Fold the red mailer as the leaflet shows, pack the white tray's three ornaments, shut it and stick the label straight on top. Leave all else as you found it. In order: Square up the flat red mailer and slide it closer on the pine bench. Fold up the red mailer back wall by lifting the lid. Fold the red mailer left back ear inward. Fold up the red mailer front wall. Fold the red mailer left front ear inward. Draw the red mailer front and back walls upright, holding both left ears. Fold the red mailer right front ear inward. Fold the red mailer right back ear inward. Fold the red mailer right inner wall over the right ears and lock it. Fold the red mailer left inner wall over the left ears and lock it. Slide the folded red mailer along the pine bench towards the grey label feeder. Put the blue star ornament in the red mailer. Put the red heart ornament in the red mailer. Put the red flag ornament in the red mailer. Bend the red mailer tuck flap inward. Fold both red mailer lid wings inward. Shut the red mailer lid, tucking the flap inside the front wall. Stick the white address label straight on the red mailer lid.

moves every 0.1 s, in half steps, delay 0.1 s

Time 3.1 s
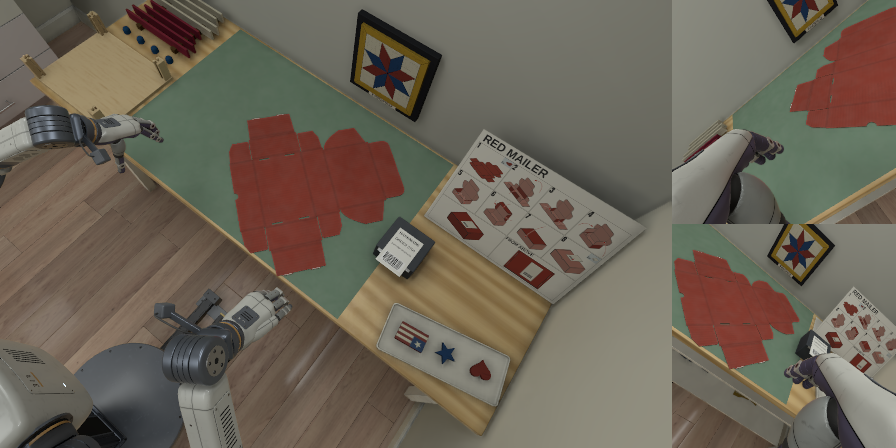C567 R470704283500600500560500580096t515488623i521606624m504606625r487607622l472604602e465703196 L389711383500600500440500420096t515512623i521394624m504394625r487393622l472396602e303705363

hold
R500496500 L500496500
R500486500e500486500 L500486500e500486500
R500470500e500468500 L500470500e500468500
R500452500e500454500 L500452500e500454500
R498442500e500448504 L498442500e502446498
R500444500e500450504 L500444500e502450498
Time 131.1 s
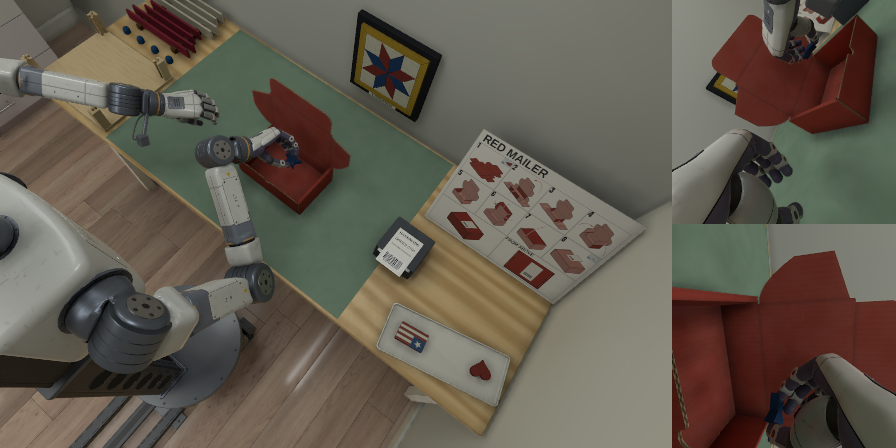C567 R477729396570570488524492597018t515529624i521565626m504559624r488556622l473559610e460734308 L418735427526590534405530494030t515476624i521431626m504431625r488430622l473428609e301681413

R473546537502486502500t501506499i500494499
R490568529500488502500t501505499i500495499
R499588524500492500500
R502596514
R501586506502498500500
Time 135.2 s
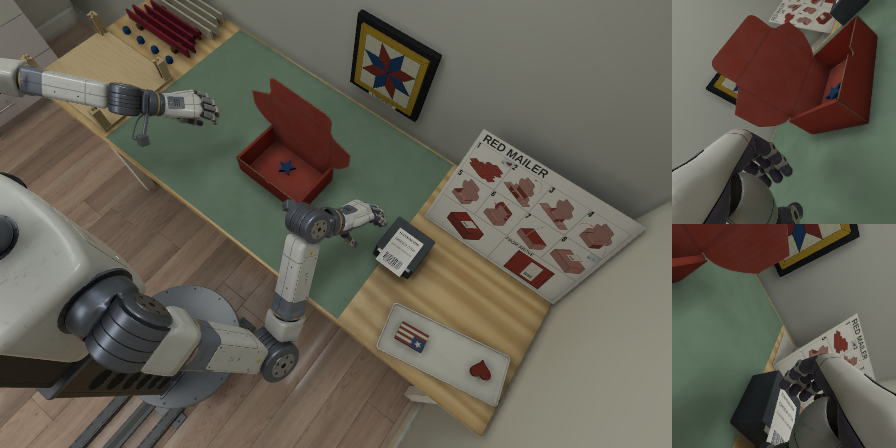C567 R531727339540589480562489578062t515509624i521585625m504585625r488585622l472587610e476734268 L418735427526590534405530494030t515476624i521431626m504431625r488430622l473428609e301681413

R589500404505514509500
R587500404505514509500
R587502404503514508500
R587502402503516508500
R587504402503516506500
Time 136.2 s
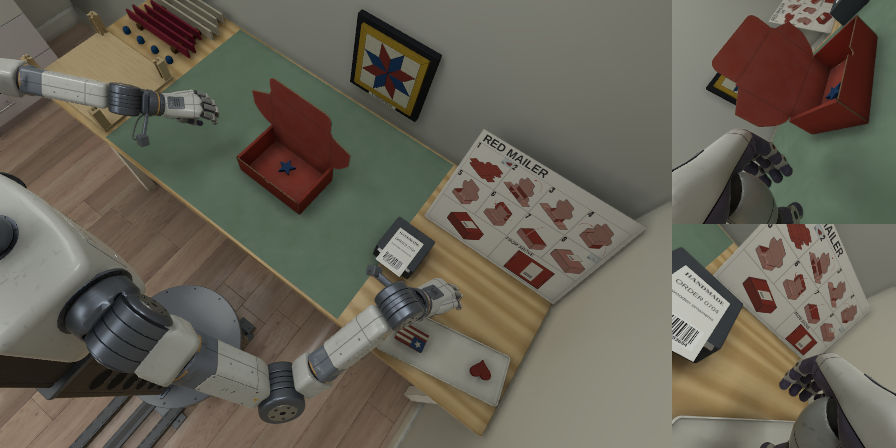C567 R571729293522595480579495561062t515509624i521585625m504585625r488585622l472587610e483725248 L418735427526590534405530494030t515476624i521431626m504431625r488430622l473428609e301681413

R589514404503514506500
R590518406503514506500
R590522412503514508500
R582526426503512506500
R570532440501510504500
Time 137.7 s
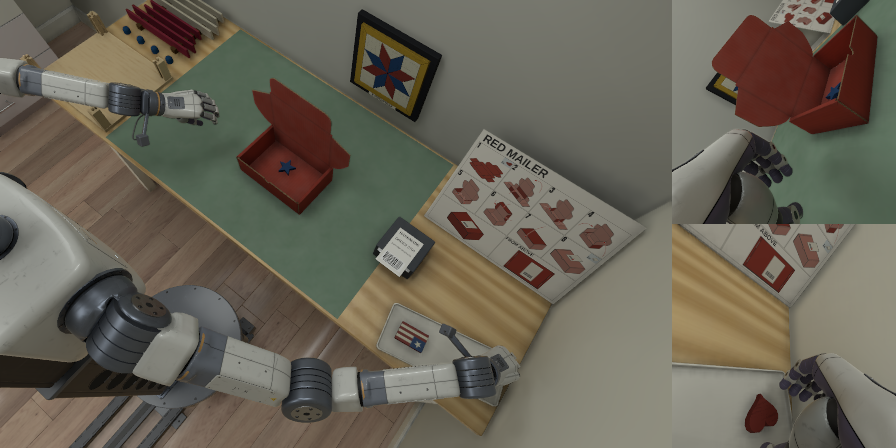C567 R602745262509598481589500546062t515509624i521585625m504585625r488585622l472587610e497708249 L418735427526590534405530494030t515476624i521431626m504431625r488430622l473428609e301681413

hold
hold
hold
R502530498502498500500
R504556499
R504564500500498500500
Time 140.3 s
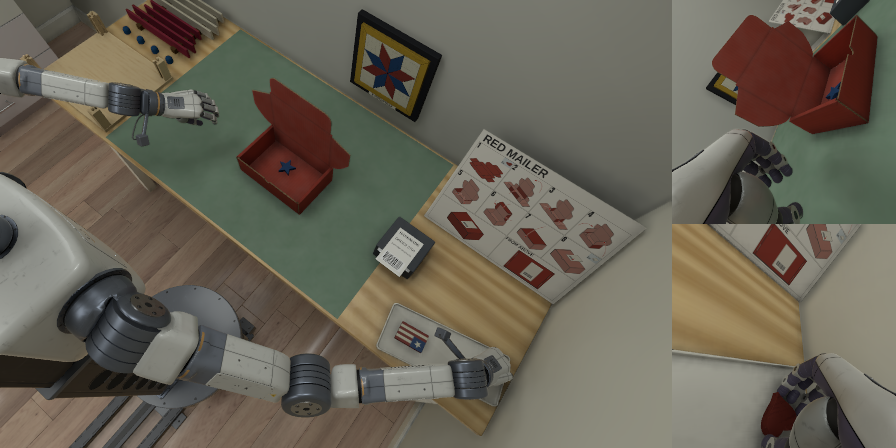C567 R603755262511598482588499547044t515515625i521574626m504574626r488563622l472568609e497710251 L418735427526590534405530494030t515476624i521431626m504431625r488430622l473428609e301681413

Ri500497500l500495500
Rt500507499m500498499r500504500l500504500
Rt500512498i500496498m500497499
Rt501514498i500493498m500496499
R500504500
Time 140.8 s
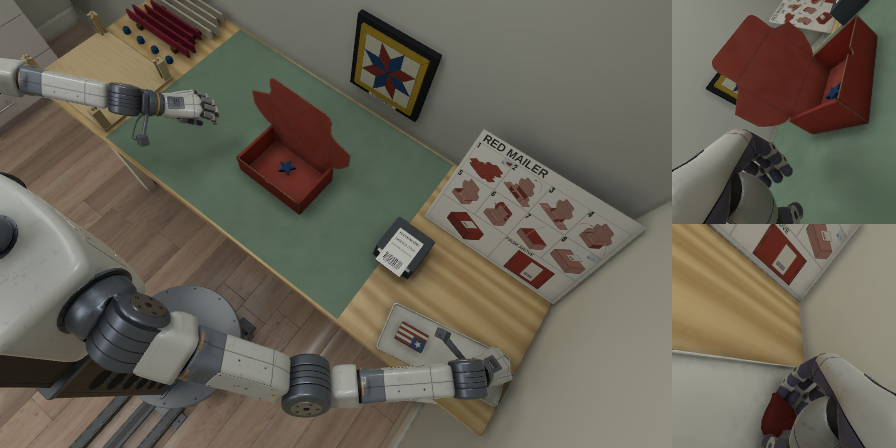C567 R603755262511598482588499547041t515517624i521573626m504573625r488566622l473567609e497710251 L418735427526590534405530494030t515476624i521431626m504431625r488430622l473428609e301681413

R500490500i500491499m500496500r500498500
R500472500i500492499
R500442498t501509499m500497499r500499500
R500424498t501508499m500498499r500501500
R500438498i500493499
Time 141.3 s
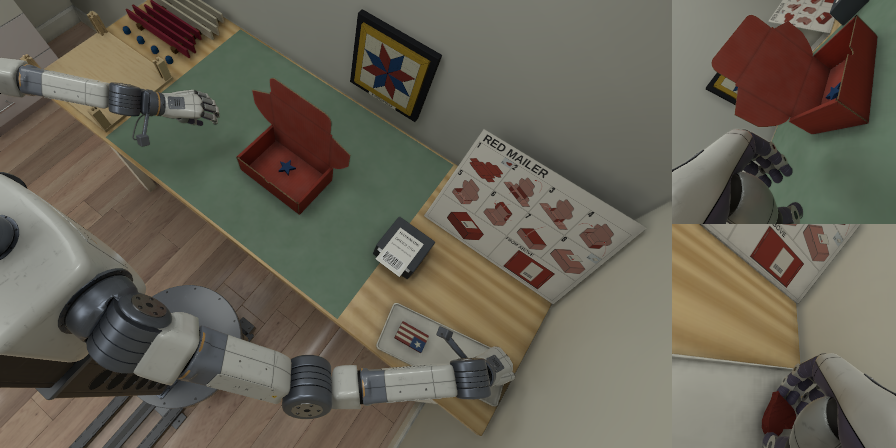C567 R603751262510598482588500547040t515518624i521573626m504572625r488565622l473569609e497709250 L418735427526591534405530494030t515476624i521431626m504431625r488430622l473428609e301681413

R500470502
hold
hold
hold
R485464510500498500500
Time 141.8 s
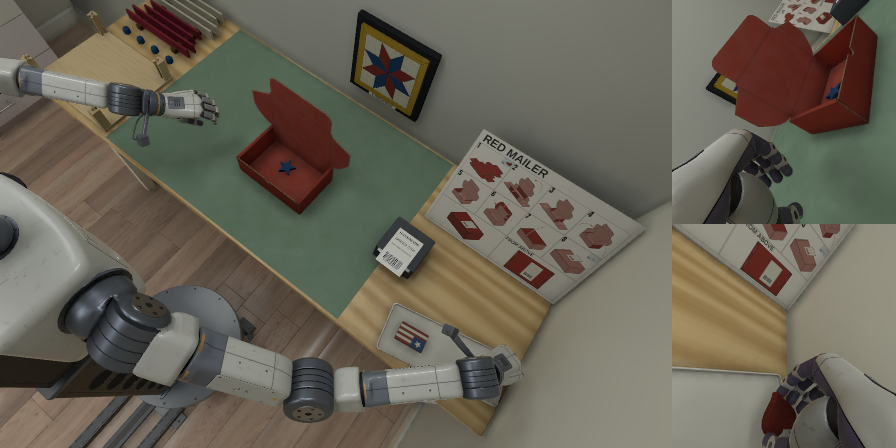C567 R603743262510598482588500547040t515518624i521573626m504573625r488567622l473569609e498707249 L418735427526590534405530494030t515476624i521431626m504431625r488430622l473428609e301681413

R469434522500496500500
R456430533500494500500
R446456542500494500500t502510499i500492498r500499500e479530493
R434476558500494500500t502511499
R422484575500492500500t502512498i500491498m500497499
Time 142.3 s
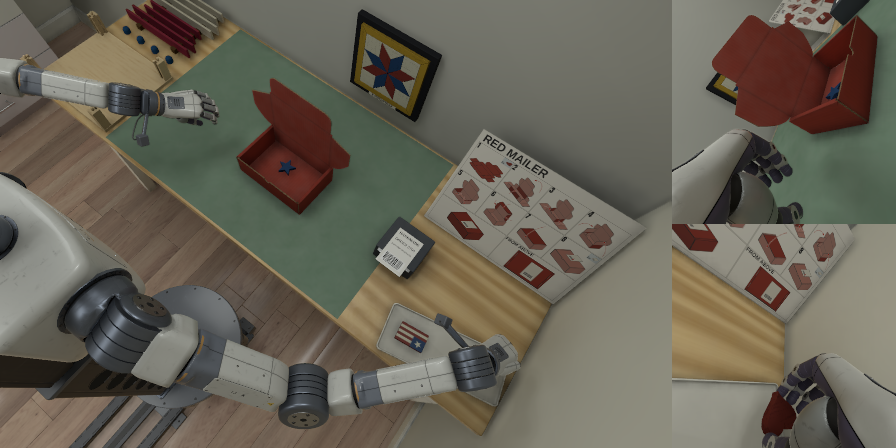C567 R596732267511598482586499550040t515518624i521573626m504573625r488567622l473569609e496710247 L418735427526590534405530494030t515476624i521431626m504431625r488430622l473428609e301681413

R415486586500490502500
R412488592502490502500
R413490596502490502500
R417492597502490502500
R419494597500488502500
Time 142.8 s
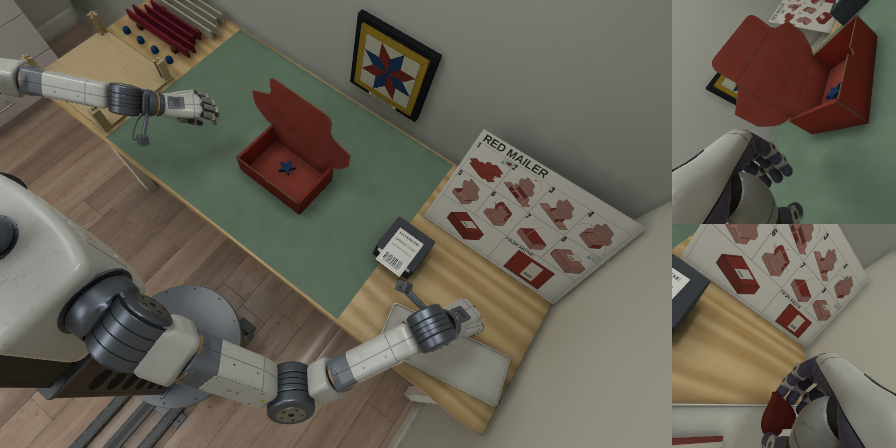C567 R577728287513598483583499556040t516518624i521573625m504572625r488566622l473569609e488720248 L418735427526590534405530494030t515476624i521431626m504431625r488430622l473428609e301681413

R419494597500488500500
R417496597500488500500
R417496597500490500500
R418498595500490502500
R417498597502490502500
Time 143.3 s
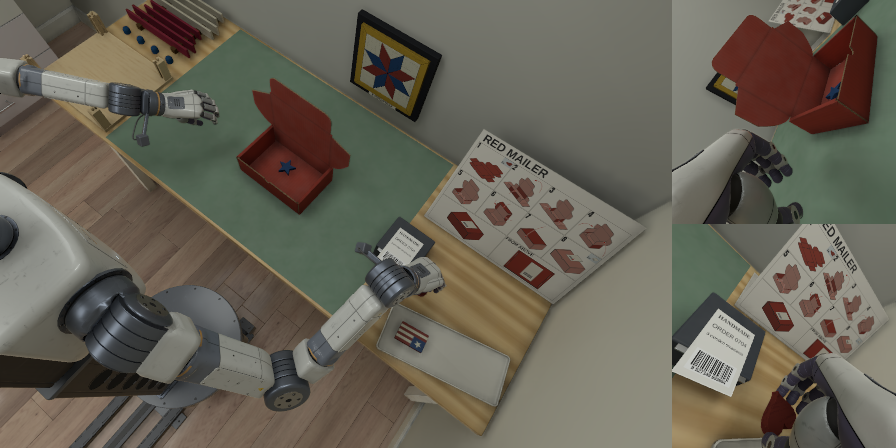C567 R558727309514598484577499563040t516518624i521573625m504572625r488566622l473569609e484726255 L418735427526590534405530494030t515476624i521431626m504431625r488430622l473428609e301681413

R416498594502490502500
R414498592500490500500e485520555
R412500590500490500500
R412500590500490500500
R412500590500490502500
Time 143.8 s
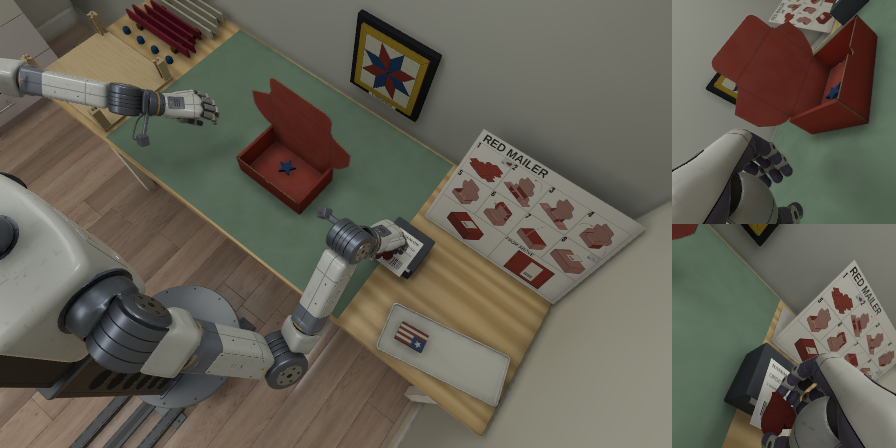C567 R538727332515598485572499569040t516518624i521573625m504572625r488566622l473569609e482730266 L418735427526590534405530494030t515476624i521431626m504431625r488430622l473428609e301681413

R410500590500492502500
R410500590500492502500
R410500590502492500500
R410500588502492500500
R408502587500492500500t500510499i499492499r500501500
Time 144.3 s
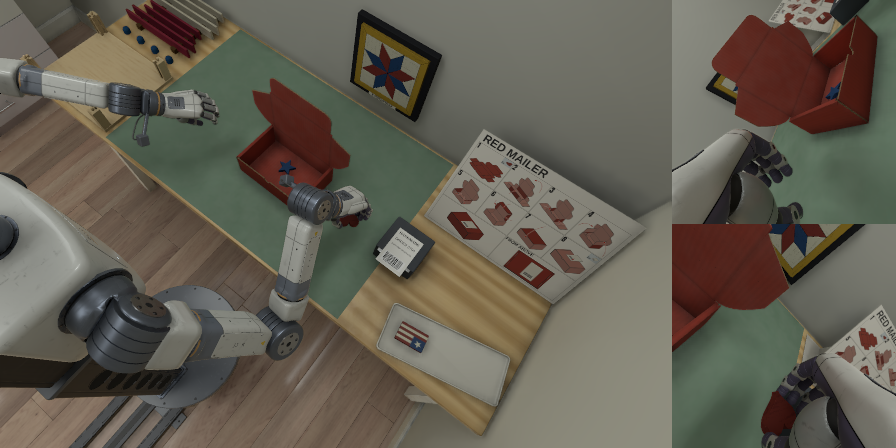C567 R517726353516598486567500574040t516518624i521573625m504572625r488566622l473569609e478733281 L418735427526590534405530494030t515476624i521431626m504431625r488430622l473428609e301681413

R410500588500492500500t500508499i499493499m501498500
R408500589500490500500
R408500587500490500500
R408500587500490500500e490482561
R408500587502488500500e514466552
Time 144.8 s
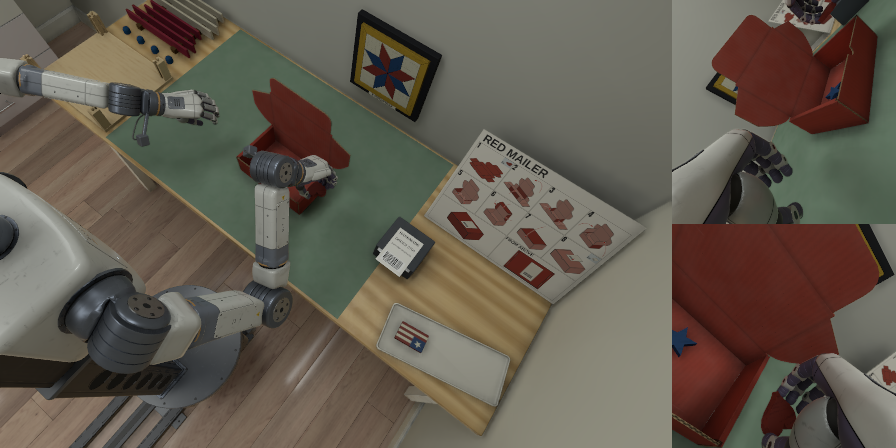C567 R495727374517598487561500579040t516517624i521573625m505572625r488567622l473569609e470733298 L418735427526590534405530494030t515476624i521431626m504431625r488430622l473428609e301681413

R411502586502488502500e530454548
R411502584500486502500t501510499r500499500e528446554
R411504582500484502500t501511499i500492499e525444558
R420512575500482500500t501512498m500497499e520448551
R432522564500482500500e515456538
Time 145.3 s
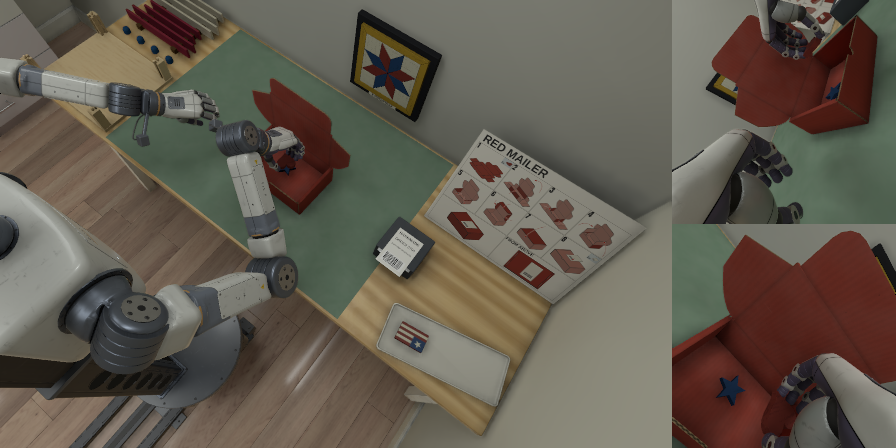C567 R474727394518598489553500585040t516518624i521573626m505572625r488566622l473569609e475722311 L418735427526590534405530494030t515476624i521431626m504431625r488430622l473428609e301681413

R448530548502484500500i499491498e511468524
R461540535502486502500r500501500e501488510
R475566521502488502500e493514493
R484590514500490502500t501510499i500492499
R493600505t501508499i500494499m500498499
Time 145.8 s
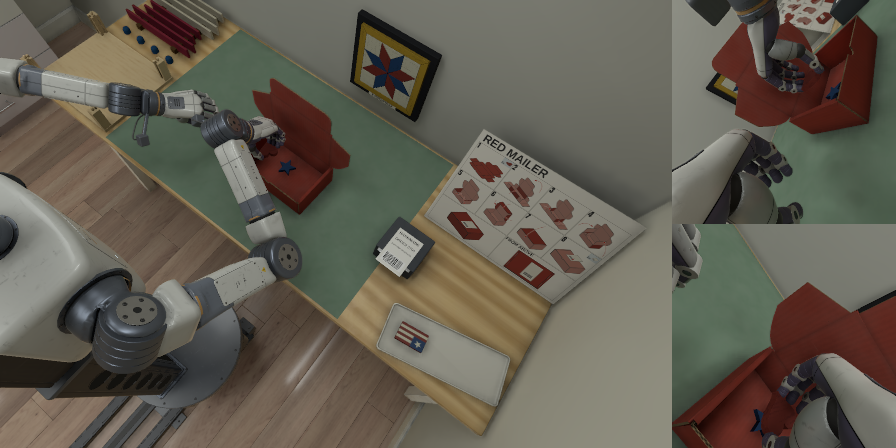C567 R462735405519598491542500591040t516518624i521573626m505572625r488566622l473569609e476717317 L418735427526590534405530494030t515476624i521431626m504431625r488430622l473428609e301681413

R498590502t501509499i500493499r500499500
R500566500t501509499
R500544500t501507499i500495499m500499500
R500522500t500502500i500498500r500501500
Rt500499500i500501500m500501500r500502500l500501500
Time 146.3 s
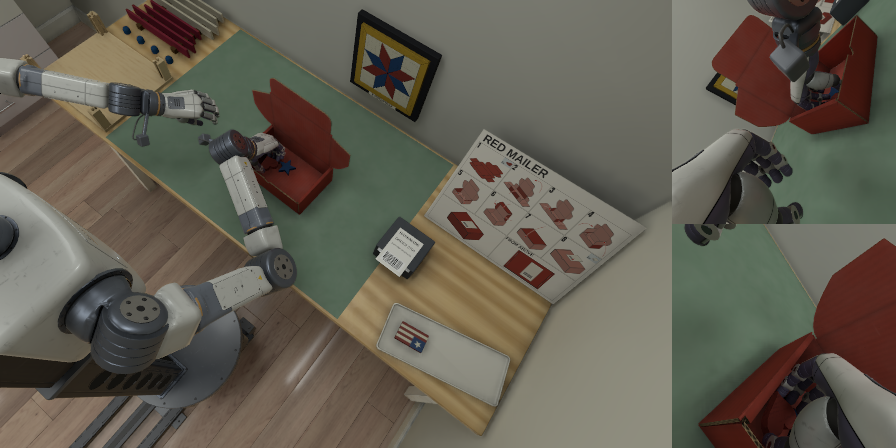C567 R461754406519598492540500592040t516517624i521573626m505572625r488566622l473569609e473723312 L418735427526590534405530494030t515476624i521431626m504431625r488430622l473428609e301681413

Rt500497500i500503500m500503500r500504500l500504500
Rt500495500i500505500m500505500r500506500l500506500
Rt500489499i500513499m500512500r500515500l501515500
Rt500492500i500511500
Rt500496500i500507500r500513500
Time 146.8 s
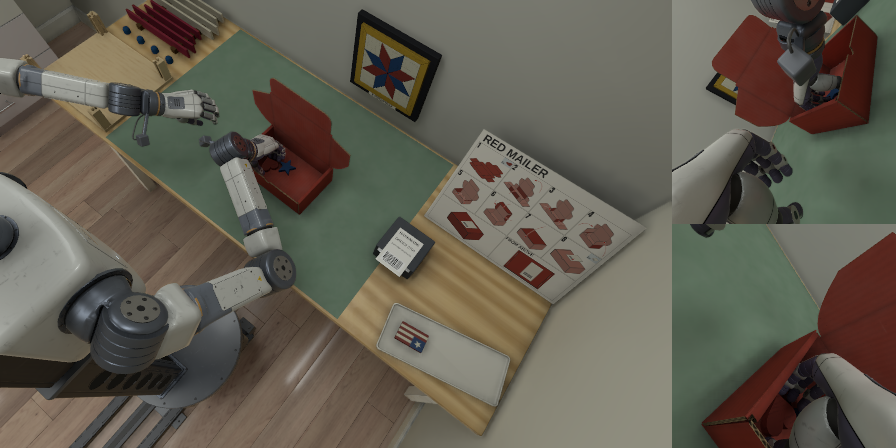C567 R461755406519598492540500592052t516512624i521579626m504578625r488573622l473577610e473724312 L418735427526590534405530494030t515476624i521431626m504431625r488430622l473428609e301681413

Ri500501500l500503500
Rl499503500
hold
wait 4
R500498500
hold
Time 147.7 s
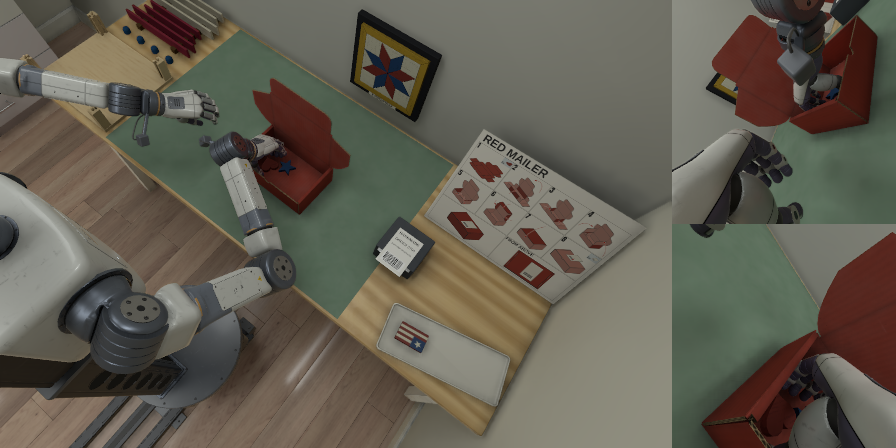C567 R461755406519598492540500592063t515507624i521586625m504585625r488586622l473588609e473724312 L418735427526590534405530494030t515476624i521431626m504431625r488430622l473428609e301681413

hold
hold
R500470498
R500438498
R502400496e519466523
R507390495502502502500t499499500i500501500m500502500r500501500l500501500e523460525
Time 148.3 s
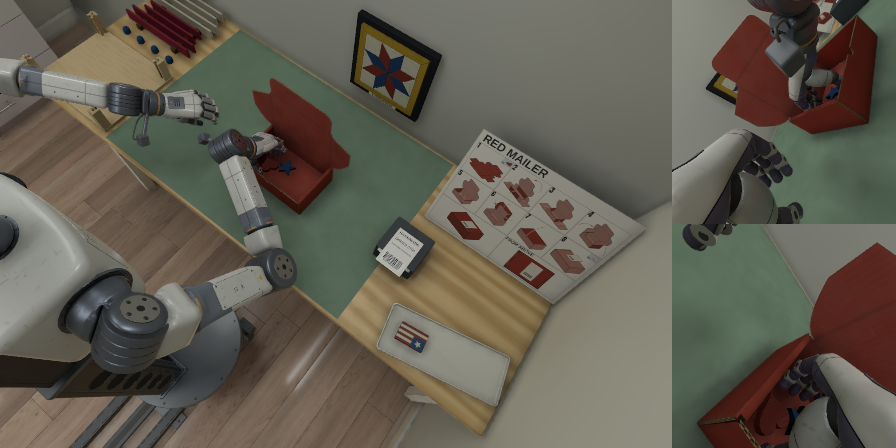C567 R461750406519598492540500592063t516508624i521586625m504585625r488586622l473588609e474722313 L418735427526590534405530494030t515476624i521431626m504431625r488430622l473428609e301681413

R514402488
R523430479501502504500
R541454463500502504500
R559464449501502504500
R573478431501502506500
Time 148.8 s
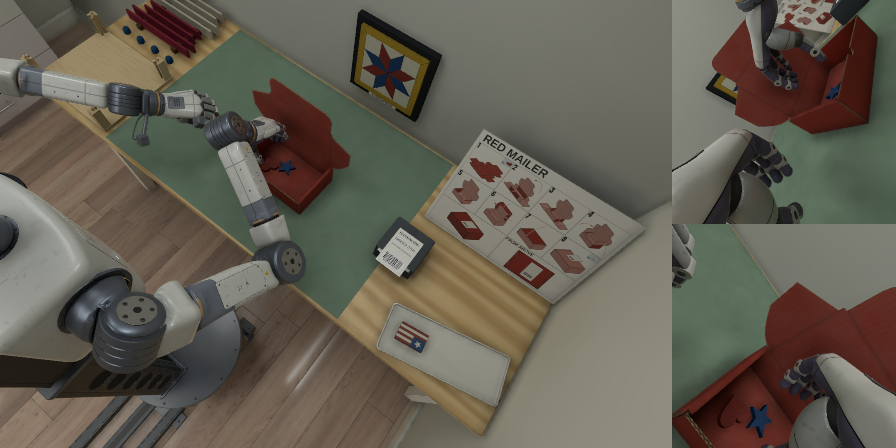C567 R465730402517598493541499591065t515507624i521586625m504587625r488587622l473589609e479716314 L418735427526590533405530494030t515476624i521431626m504431625r488430622l473428609e301681413

R581490417503502506500
R586498408501504506500
R587500404501504504500
R587498400501502504500e545492383
R585500400501502504500e542484376
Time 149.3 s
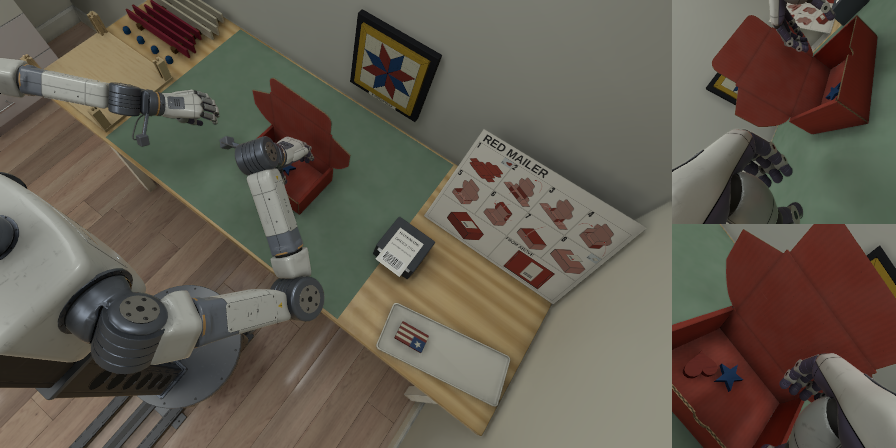C567 R484727383513599495543500590065t515507624i521586625m504587625r488587622l473589609e490717293 L418735427526590534405530494030t515476624i521431626m504431625r488430622l473428609e301681413

R583500398
R583500398502502502500
R584500396502502502500
R581500397501502504500
R579500397500502504500
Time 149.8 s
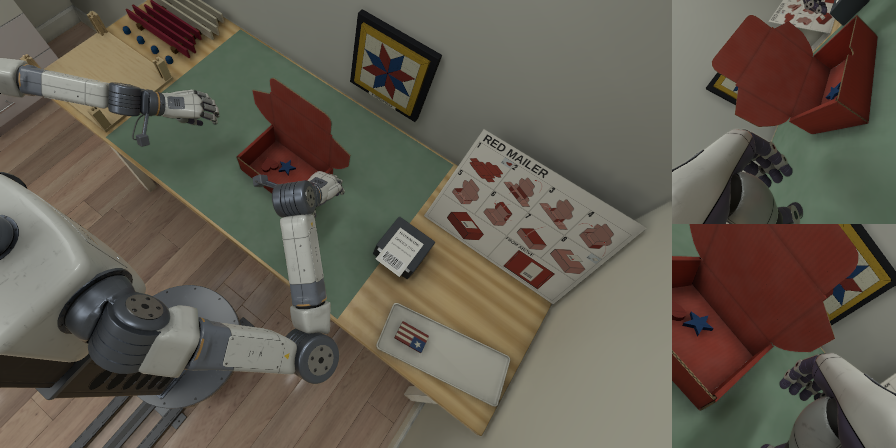C567 R503727359510599496544499590065t515507624i521586625m504587625r488587622l473589609e498712263 L418735427526590534405530494030t515476624i521431626m504431625r488430622l473428609e301681413

R582500395501502504500
R580502393501502504500
R576504393501502504500
R564502405
R552502422502502502500e481430425
